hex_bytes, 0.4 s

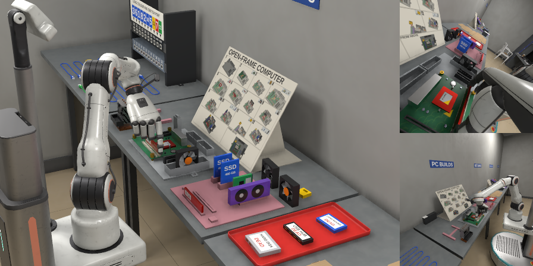R -181 1037 2145, 7 100 4, 44 1 -90, 90, tips 21 -11 175, 21 137 178, 9 64 89, -14 61 79, -31 59 72. Base. Camera 1888, 0 42 91, 100 0 0

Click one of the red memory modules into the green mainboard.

7E97FE8708008008007227F27F380C800800800800800800800800800800800800800800800
